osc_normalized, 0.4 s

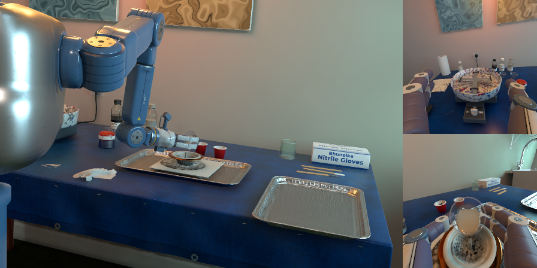R 554 -479 101, 55 -82 -16, -83 -56 0, 45, tips 0 -35 145, 12 28 147, -12 25 147. L 626 230 288, 95 -30 -7, -31 -94 -16, 126, tips 0 75 145, 12 -74 147, -12 -74 147. Camera -878 -318 414, 97 -14 -20, -12 -99 8

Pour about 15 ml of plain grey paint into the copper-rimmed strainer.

[-0.003, 0.006, -0.008, -0.086, -0.053, 0.004, 0.52, 0.000, 0.000, 0.000, 0.000, 0.000, 0.000, 0.000, 0.000, 0.000, 0.000, 0.000, 0.000, 0.000, 0.000, 0.000, -1.00, 0.000, 0.000, 0.000, 0.000, 0.000, 0.000, 0.000, 0.000, 0.000]
